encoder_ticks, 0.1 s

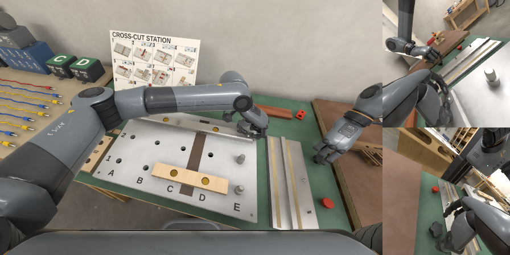R joints 86 100 -124 82 -43 87 27, 368 -472 51, 0 1 -100, -65 76 1, 33, tips 17 13 123, 27 80 125, 6 44 74, -13 40 67. L joints 75 19 -71 94 89 -55 -22, 437 -219 72, 1 -3 -100, 26 97 -2, 6, tips 17 -29 108, 25 -59 109, 6 -44 68, -13 -41 61. Torso joints 607. Base. Head 0 53. Camera 124 0 533, 60 0 -80, 0 -100 0
3024,3183,639,2978,1560,3042,2354,33,17,13,123,27,80,125,6,44,74,-13,40,67,2901,2263,1238,3113,3056,1421,1797,6,17,-29,108,25,-59,109,6,-44,68,-13,-41,61,607,0,0,2048,2049,2651

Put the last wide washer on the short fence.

2997,3165,634,2968,1572,3018,2336,28,17,18,123,26,75,125,6,44,74,-13,41,67,2899,2263,1238,3113,3056,1422,1796,5,16,-29,108,25,-59,109,6,-44,69,-13,-41,61,607,0,0,2048,2050,2651
